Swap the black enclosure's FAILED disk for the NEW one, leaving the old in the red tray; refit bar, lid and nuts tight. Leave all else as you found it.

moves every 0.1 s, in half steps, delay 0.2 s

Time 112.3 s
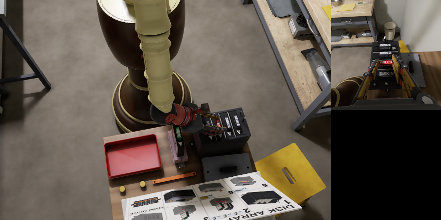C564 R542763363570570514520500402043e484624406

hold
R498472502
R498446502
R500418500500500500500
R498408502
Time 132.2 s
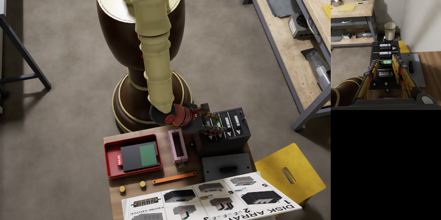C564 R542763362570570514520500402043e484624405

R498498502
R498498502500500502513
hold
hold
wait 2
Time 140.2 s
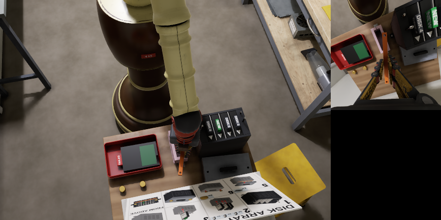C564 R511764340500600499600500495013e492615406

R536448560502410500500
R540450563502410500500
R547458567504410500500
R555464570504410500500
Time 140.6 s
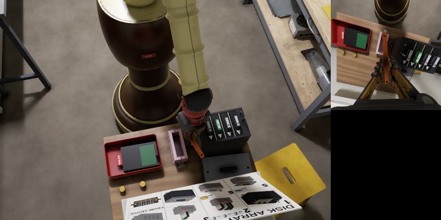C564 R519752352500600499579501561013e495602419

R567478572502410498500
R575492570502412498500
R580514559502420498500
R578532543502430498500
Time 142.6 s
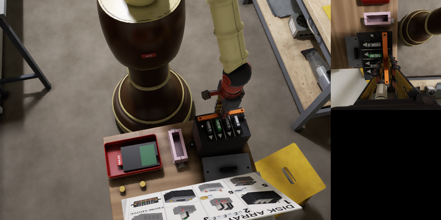C564 R548761373500600500480500598013e512607424

R498506502
R498508502
R498506502
R498506502
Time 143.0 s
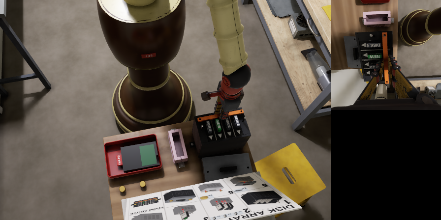C564 R547763373500600500480500598013e513608424

R498506502
R498508502
R498508502
R496506502
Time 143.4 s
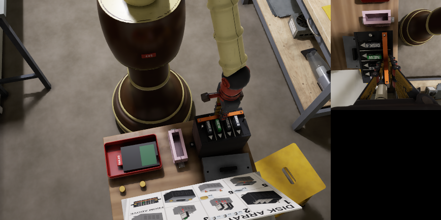C564 R548764373500600500480500598013e513609423

R498496502
hold
hold
hold
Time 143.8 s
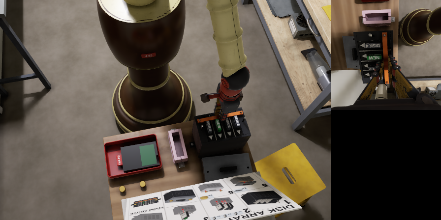C564 R548765373500600500480500598013e513610422

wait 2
R498496504500500500510
R496496504500500500509
hold
R498496502
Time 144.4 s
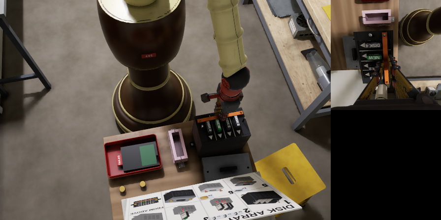C564 R548765373500600500480500598013e513610423

hold
hold
hold
hold
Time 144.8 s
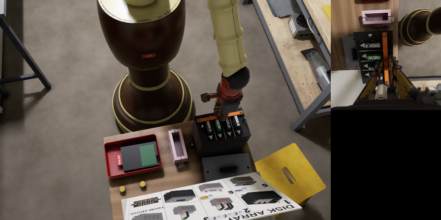C564 R547765373500600500480500598022e513610423

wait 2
R498474502
R498454500500502500512
R498442496500514496500
R497448490503530492500
R499454476505552488500
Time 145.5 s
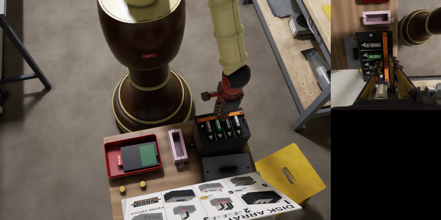C564 R548761373500600500480500598022e512607424

R502458462506572483500
R503464454510584481500
R503470452514588479500
R503478452516588480500
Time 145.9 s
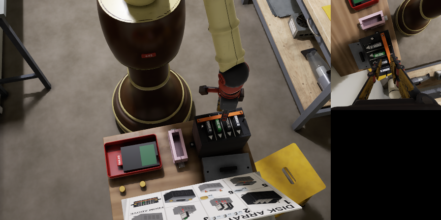C564 R548751367510600501520497598034e505602424

R503488452520586480500
R503496452522584480500
R505502452526584481500
R505512454530584481500
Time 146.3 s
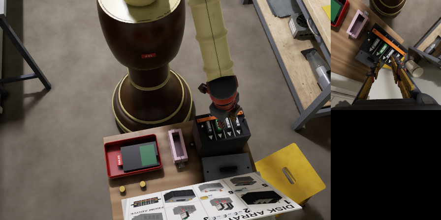C564 R549748357525597504571479568034e501604418

R505520454532582479500
R505530456536580480500
R504536458538578480500
R504546458542578480500
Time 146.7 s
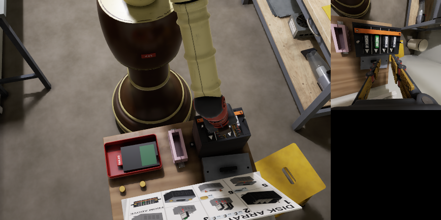C564 R550750348538592505590462520034e498609412

R506554462545576479500
R506560466548574481500
R505564468552572483500
R505568470554570486500
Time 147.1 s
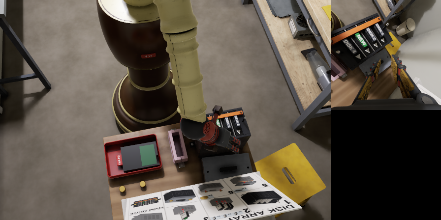C564 R552760339553584507579454460034e495622401

R505572474556568488500
R504572478553564492500
R503568486549556493500
R503556492537542496500
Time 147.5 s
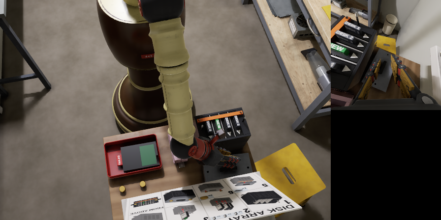C564 R553773332565576509543473414034e493639390

R500540498525528497500
R500518500512514499500
R498506504
hold
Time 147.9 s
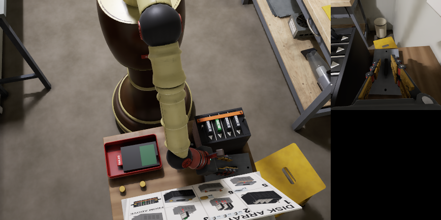C564 R554786329570571509513500401034e492653385

hold
hold
R498514502500502500496
R498530500
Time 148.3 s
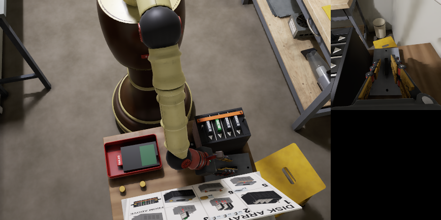C564 R554787330570571509512500401034e492653385

R498540502
R498530500
R496516502
hold
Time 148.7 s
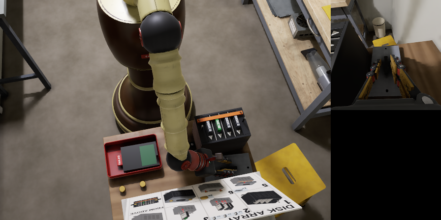C564 R554793329570571509511501401030e492659384

R498496502
R500496504498500500470
hold
R498496502
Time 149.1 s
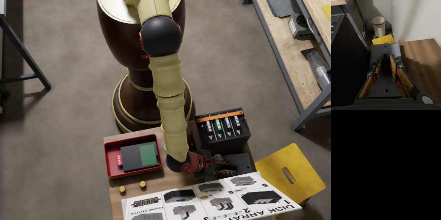C564 R554795329570571508511500401030e492660384

hold
hold
hold
hold
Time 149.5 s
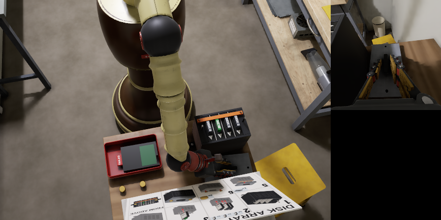C564 R554795329570571508511500401024e492660384

hold
hold
hold
hold
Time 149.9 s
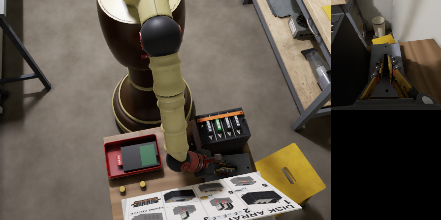C564 R554795329570571508511500401014e492659384

hold
R498472502
R498444502
R494414495500502500500
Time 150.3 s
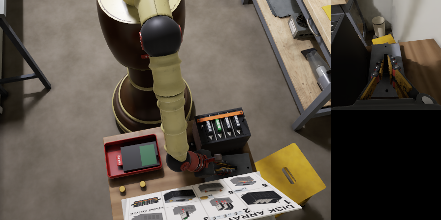C564 R554795329570571508511500401013e492659384

R490404497
R485398492500502498500
R481400492
R479400492500496500500
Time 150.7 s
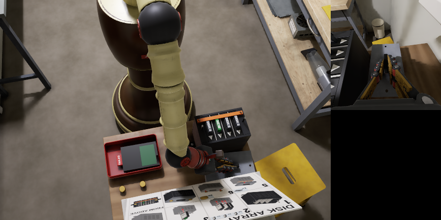C564 R553779329570571507510500400013e490644387

R480400496502490500500
R485400508502484500500
R491406525502482498500
R499414546
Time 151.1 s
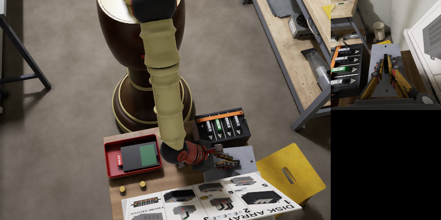C564 R550762327570571508512499401013e488633390

R505424567
R508430577
R508432579500500500500
R504436579
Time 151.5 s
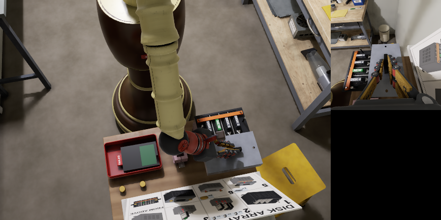C564 R550746335569571513519500402013e487619397

R501440581
R499444580
R498452578
R491464563
